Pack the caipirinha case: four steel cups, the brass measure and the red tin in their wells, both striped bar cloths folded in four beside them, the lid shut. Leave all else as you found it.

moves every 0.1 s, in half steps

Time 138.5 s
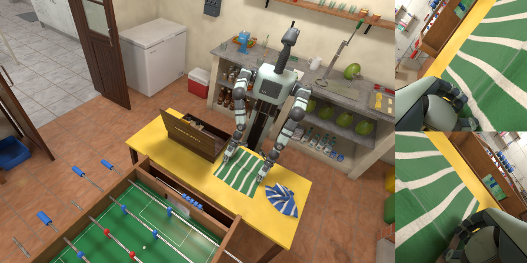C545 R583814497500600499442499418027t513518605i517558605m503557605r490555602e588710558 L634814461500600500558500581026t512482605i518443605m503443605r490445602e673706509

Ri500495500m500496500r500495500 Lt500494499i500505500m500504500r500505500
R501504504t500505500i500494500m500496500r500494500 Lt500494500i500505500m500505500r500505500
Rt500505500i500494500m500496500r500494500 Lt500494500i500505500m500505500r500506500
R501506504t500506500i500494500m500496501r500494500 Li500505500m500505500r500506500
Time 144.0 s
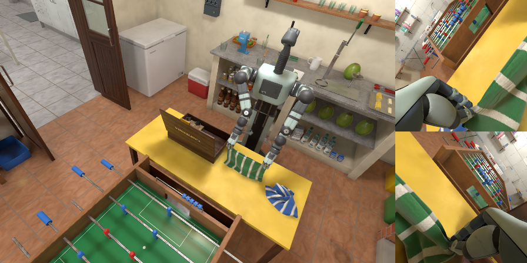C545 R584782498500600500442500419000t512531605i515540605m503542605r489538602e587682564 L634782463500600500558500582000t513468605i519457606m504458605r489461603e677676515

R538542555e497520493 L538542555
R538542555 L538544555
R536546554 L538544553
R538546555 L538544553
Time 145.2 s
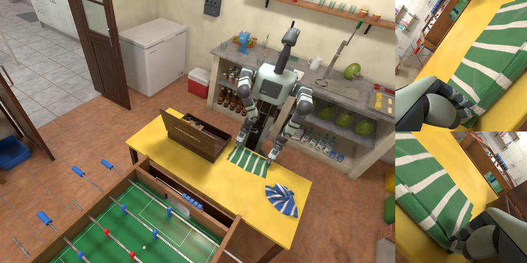C545 R607810530499600500442500419000t512531605i515540605m503542605r489538602e594704557 L657810495500600500558500582000t513468605i519457606m504458605r489461603e678692508

R505514513 L508514512
hold
hold
hold
R501498504t502516494i501493497m500498499r500503501 L501498504t501487495i498509497m500502499r500498500
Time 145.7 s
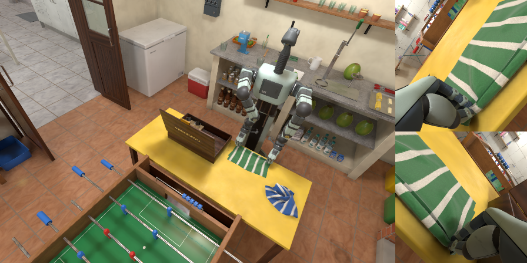C545 R608812532499600500442500419000t512531605i515540605m503542605r489538602e595706556 L658812496501600500558500582000t513468604i519457606m504458605r489461603e678694508

R503498507t501503498i502505501m500508501r499510501 L503496507t500499498i499497500m499492500r499490501
R504498509t501487500i502519502m500515501r498522501 L504496509t499514500i499484500m499484500r499478501
R506496511t501482499i502523501m500518500r500527501 L506496511t499519500i500480500m500480500r500478500
R507494514t500481500i501522499r500518499 L507496514t499519501i500483499m500486500r501485499
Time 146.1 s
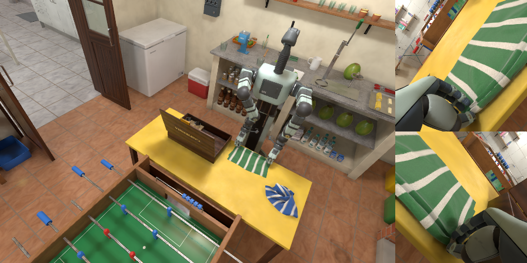C545 R609812533499600500442500419018t513523605i517554607m503555605r488557604e596706556 L659812498501600500558499581020t513477604i518445606m503445605r489443604e678694508

R509494514t500490500m500511500r502508499 L507494514t500510500i500489499m500490500r501492499
R509494514r501502499e496506499 L509494514r500495499
R509490514i500501500e489508504 L509490514
R506470511e478490506 L506470511
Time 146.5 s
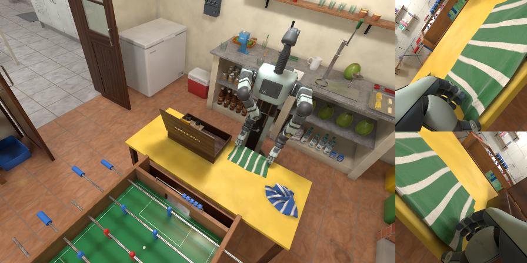C545 R611810536500600500442500419040t513513605i518566605m503565605r490566602e595707556 L661811500501600500558500581039t513487604i518434605m503435605r489435602e679693508

R499448504500498500500e478464510 L501450506500502500500r500499500
R495440497500488498500 L491452506500510500500
R491440494503476496500e461428522 L484464509500522500500
R488448487503470496500 L476480507500530500500
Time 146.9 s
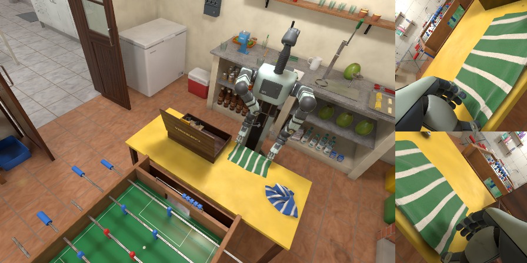C545 R610798535501600501450501414040t513513605i518565605m503565605r490566602e589695559 L659801501500600500565500576040t513487604i518434605m503435605r489434602e681684510

R485464485503466496500 L472500508500534500500
R484472480503462496500 L470506508500536500500
R482476478503462496500 L470506508500536500500
R482480478500462498500 L472506508500536502500
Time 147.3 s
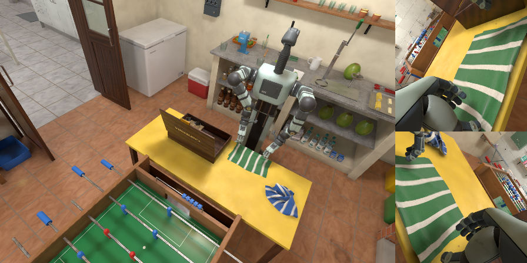C545 R607791530502600504475504403040t513513605i518565605m503565605r490566602e575686568 L652802503501600500583499556040t513487604i518434605m503435605r489434602e680685510

R483482476500462500500 L474504507500536502500
R481486472500462500500 L473502504500536500500
R482492468498462500500 L471502504502536500500
R486496460496462497500 L473502503502536500500
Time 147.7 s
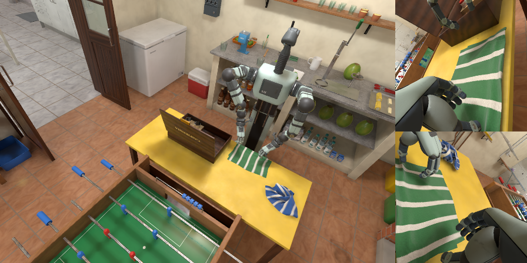C545 R602789524501600504503504400040t513513605i518565605m503565605r490566602e567684575 L646803504500600500595500531040t513487604i518434605m503435605r489434602e678687510

R489500453498462498500 L477502503500536500500
R497502444496462499500 L481500504500536500500
R509504438496462499500 L485500505500536500500
R517510436496464497500 L487500505500536500500
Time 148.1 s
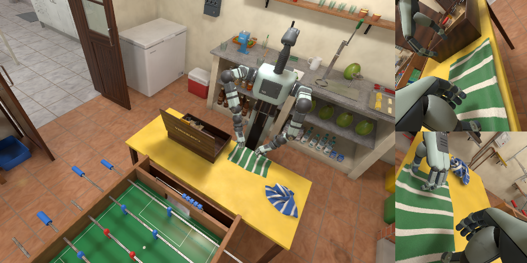C545 R601789511502600503532502405040t513513605i518565605m503565605r490566602e567688573 L641803504500600500600500503040t513487604i518434605m503435605r489434602e676688510

R524514435496464497500 L486500507500536502500
R526520444496462499500 L486500509500536502500
R528524453498462500500 L482498508500536500500
R531526461498464500500 L477498512500536500500
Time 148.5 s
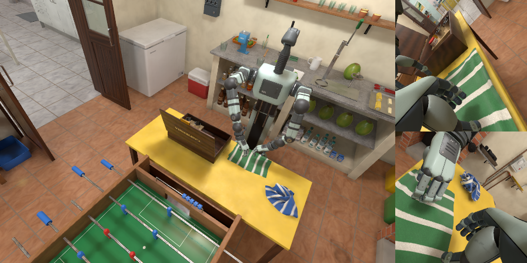C545 R607794498502600502558500418040t513513605i518565605m503565605r490566602e574697566 L638803505500600500597500475040t513487604i518434605m503435605r489434602e673691511

R531528468498464502500 L475498513500536500500
R530532472498464502500 L470496516500536500500
R530534474498466502500 L470498516500534498500
R523538480498474502500 L477512512500524498500
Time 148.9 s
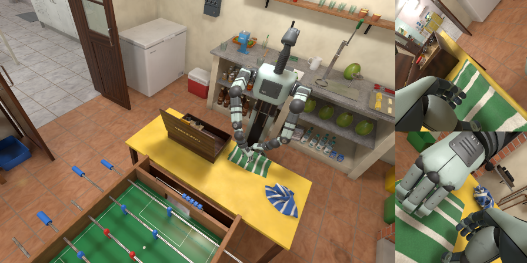C545 R614801491501600501578500437040t513513605i518565605m503565605r490566602e584710560 L631803508500600500586500450040t513487604i518434605m503435605r489434602e668693513

R515542489498484502500 L484526509500516500500
R507542495 L493534505
R504536501500498500500 L499536504
R501520504 L502522502
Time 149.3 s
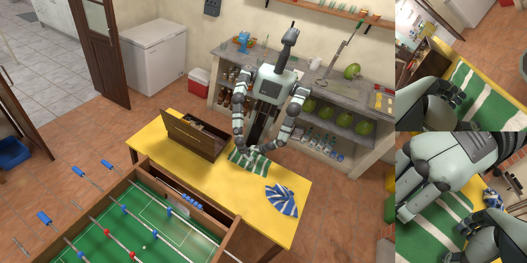C545 R616810488500600501583500444040t513513605i518565605m503565605r490566602e590722559 L629810509500600500583500444040t513487604i518434605m503435605r489434602e666701513

hold
hold
R499498504
hold
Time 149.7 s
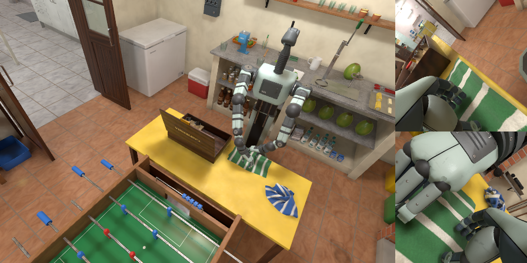C545 R616811489500600501583500444040t513513605i518565605m503565605r490566602e591723559 L629811509500600500583499444040t513487604i518434605m503435605r489434602e666702513

hold
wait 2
R500496502
hold
hold
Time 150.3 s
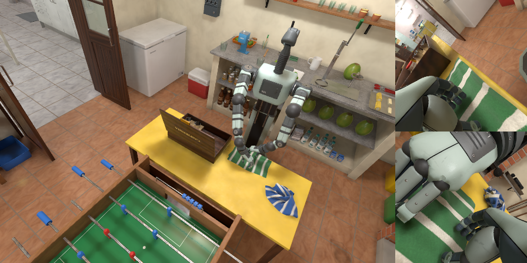C545 R615811488500600501583500444040t513513605i518565605m503565605r490566602e591723559 L629811509500600500583499444040t513487604i518434605m503435605r489434602e666702513

hold
R511490515500496500500 L505492513500496500500
R519484524498492500500 L512486523500492500500
R519492526498492500500 L512494523500492500500
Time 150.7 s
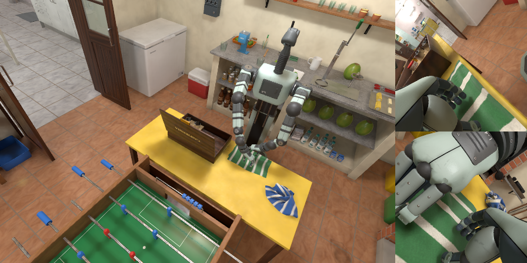C545 R618810491500600500585500447040t513513605i518565605m503565605r490566602e589719559 L631810512500600500585500447040t513487604i518434605m503435605r489434602e666699513

R516506522500494500500 L510506519500494500500
R510514512 L506518511
R505518505500498500500 L501522504
R502512502 L500514502
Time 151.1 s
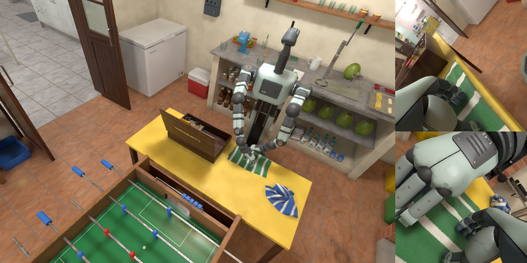C545 R620813493500600500586500449040t513513605i518565605m503565605r490566602e590720559 L632814514500600500586500449040t513487604i518434605m503435605r489434602e666701513

hold
hold
hold
R499500504 L500500502
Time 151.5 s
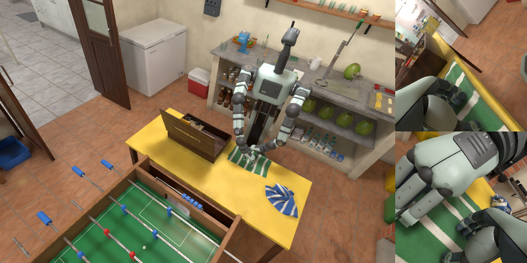C545 R620813493500600500586500449040t513513605i518565605m503565605r490566602e590721559 L632814514500600500586500449040t513487604i518434605m503435605r489434602e666702513

R500502502 L500502500
R500504502 L500504502
R499506504 L502506502
R499506504 L502506502
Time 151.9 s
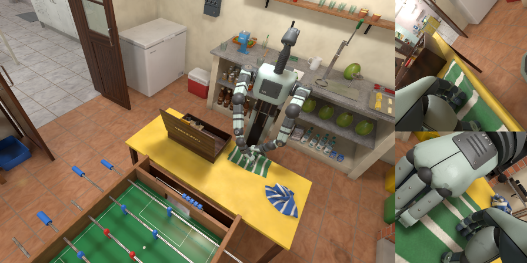C545 R620814493500600500586500449040t513513605i518565605m503565605r490566602e590722559 L632815513500600500586500449040t513487604i518434605m503435605r489434602e666703513

L502508502m500499500
hold
Ri500501500m500501500
Li500500501m501498501
Lt500499500
hold
Lt500498500
Rt500504500i500497500m500497501r500496500 Lt500496500i500504500m500503500r500503500
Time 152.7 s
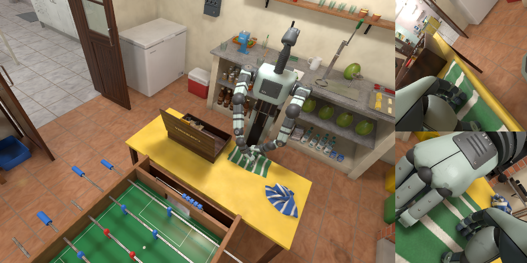C545 R620814493500600500586500449040t513513605i518565605m503566605r490566602e591723559 L632815514499600500586501449040t512488604i518435606m504435605r489434602e666703513

Rt500505500i500495500m500496500r500495500 L502506502t500495500i500506500m500505500r500505500
Rm500495500r500495500 Lt500495500
Rt499505500i500495500m500495500r500494500 L504506501t500495500i500506500m500505500r500505500
Rt499505500i500495500m500495500r500494500 Lt500496500i500506500m500505500r500505500
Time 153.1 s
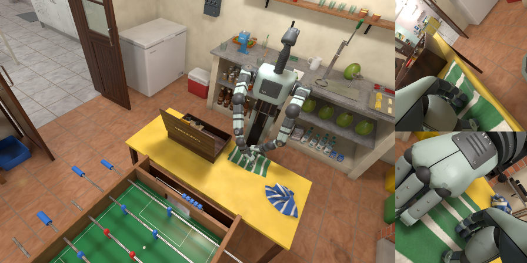C545 R620814493500600500586500449033t513515605i518561605m503561605r490560602e591722559 L631814514499600500586501449031t512483604i518439606m504440605r489439602e666703513

Rt499505500i500495500m500495500r500494500 L504504499t500496500i500506500m500505500r500505500
Rt500506500i500495500m500495500r500494500 Lt500496500i500507499m500505500r500505500
Rt500506499i500495500m500495500r500494500 L504506501t500496500i500507499m500505500r500505500
R501504504t500507499i500495500m500495500r500494500 Lt500495500i500507500m500505500r500505500
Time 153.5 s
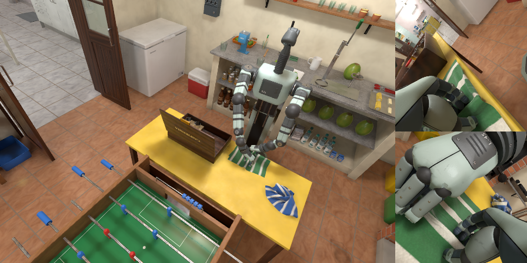C545 R620814493500600500586500449024t513519605i518555606m503555605r490553603e591722559 L631815514500600500586500449022t512480605i517445605m504446605r489445602e666703513

Rt500507500i500494500m500495500r500494500 Lm500505500r500505500
Ri500494500m500495500r500494500 Lt501495500i500505500m500505500r500505500
R499506504t500504500i500494500m500495500r500494499 Lt501495500i500506500m500505500r500505500
Rt500506500i500494500m500495500r500494499 L504504501t500494500i500506500m500505500r500505500
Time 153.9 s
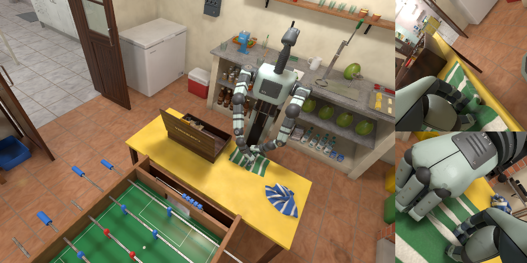C545 R620814493500600500586500449012t513524605i518549606m503549605r490545603e591722559 L631814514500600500586500449012t512476605i517451606m504452605r489451602e666703513

Rt499507499i500493499m500495500r500494500 Lt500494500i500507500m500505500r500505500
Rt499507500i500493499m500495500r500495500 L504506501t500494500i500508499m500505500r500505500
Rt499507499i500493498m500495500r500496500 Lt500493500i500508498m500505500r500506500
Rt499503499i500493498m500495500 Lt501492499i500507498r500506500
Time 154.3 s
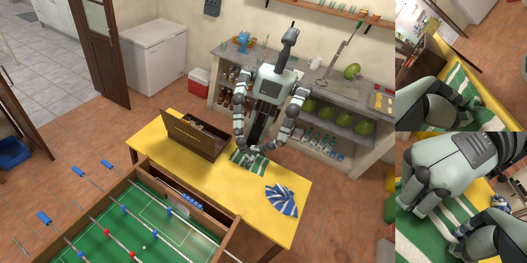C545 R620814493500600500586500449004t513527606i518545606m503544605r489539602e591722559 L631814514500600500586500449004t512473606i518457606m504456606r489457603e666703513

R501506504m500495500 Lt501490497i500505498m500503498
Rm500495500 Lt502482494i499509496m500506497
Rt500506499i499499500m500499500 L504506501t502477492i498512495m500507497
Rt501512497i499497499m500499498
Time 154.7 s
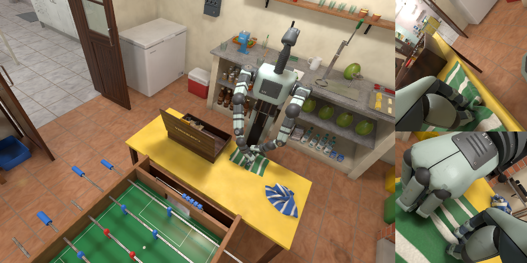C545 R620814493500600500586500449002t513526605i518542605m503540606r489538602e591722559 L631814514500600500586500449001t512472606i518459605m503456606r489460603e666703513

Rt501519494i498494497m500497497
Rt502521493i499491496m500495497 L504506501
Lt503478492
Rm501495498
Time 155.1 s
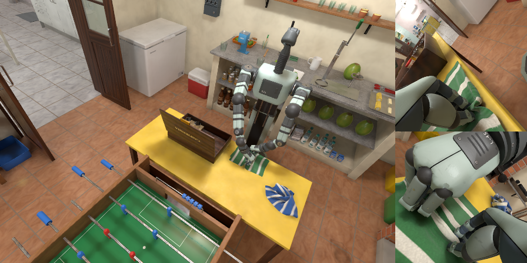C545 R620814493500600500586500449000t513529605i519542605m502541605r489538602e591722559 L631814514500600500586500449001t511472606i517460605m503457606r489460603e666703513

Rt501519493
hold
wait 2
R501480504 L504480499
R501454506 L504454499
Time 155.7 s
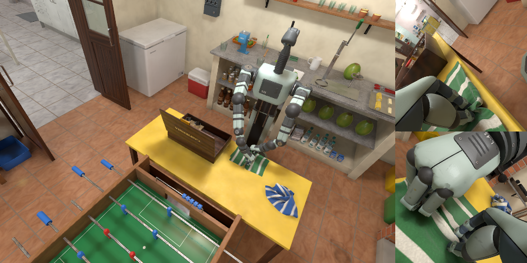C545 R620812493500600500586500449000t513529605i519542605m503541605r489538602e590720559 L632812513500600500586500449000t511471606i517460605m503458606r489460603e666701513

R499430504 L502432498
R501418506 L500418500
R500414502 L498412498
R496416497502502500500 L496414491
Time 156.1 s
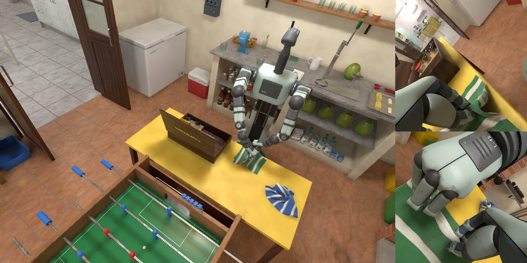C545 R620796493500600500586500449000t513529605i519542605m503541605r489538602e587704559 L632796512500600500586500449000t511471606i517460605m503458606r489461603e667685516

R488410487 L490412481
R484408480500502500500 L484410476502502500500
R479404471500504500500 L479404471500504500500
R476406470500504500500 L478406467500504500500
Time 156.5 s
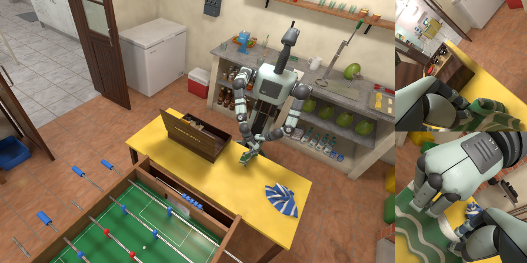C545 R616775488500600500585500447000t513529605i519542605m503541605r489538602e586692561 L628775507500600500585500447000t511471606i517460605m503458606r489461603e671672521

R476408470500504500500 L478408467500504500500
R476408468 L478408467500504500500
R479414471500502500500 L479414471
R481422474500504500500 L481422472500502500500
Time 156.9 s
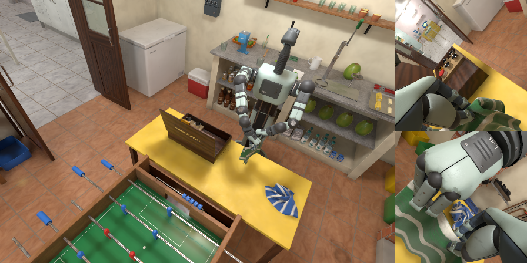C545 R611755481500600501584500445000t513529605i519542605m503541605r489538602e587686562 L623755499500600500584500445000t511471606i517460605m503458606r489461603e676664523

R484438480 L486440479500504500500
R490458488 L490460488
R495478495 L495478495
hold
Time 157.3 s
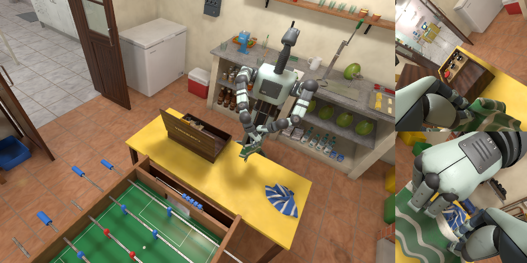C545 R608745477500600501583500444000t513529605i519542605m503541605r489538602e589686561 L621745495500600500583500444000t511471606i517460605m503458606r489461603e679663523

hold
hold
hold
hold
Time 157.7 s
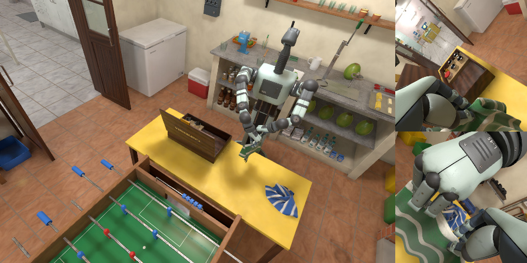C545 R608746477500600501583500444000t513529605i519542605m503541605r489538602e589686561 L621745495500600500583500444000t511471606i517460605m503458606r489461603e679663523

R501500506
L501500504
hold
hold
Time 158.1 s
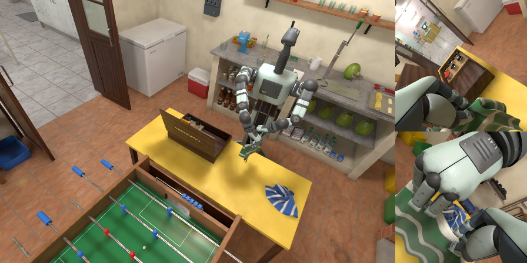C545 R608746478500600501583500444000t513529605i519542605m503541605r489538602e589686562 L621746495500600500583500444000t511471606i517460605m503458606r489461603e679663523

hold
hold
hold
hold
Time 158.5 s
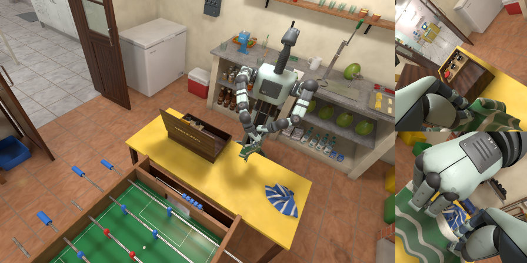C545 R608746478500600501583500444000t513529605i519542605m503541605r489538602e589686562 L621746495500600500583500444000t511471606i517460605m503458606r489461603e678663523

hold
hold
hold
hold
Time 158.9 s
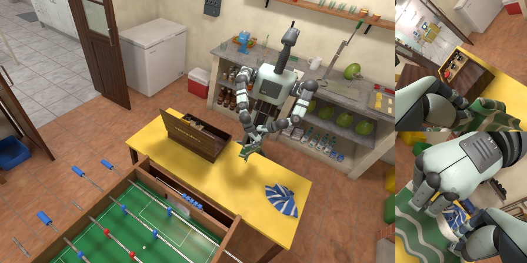C545 R608746478500600501583500444000t513529605i519542605m503541605r489538602e589686562 L621746495500600500583500444000t511471606i517460605m503458606r489461603e678663523

hold
hold
B500498500
B499489500
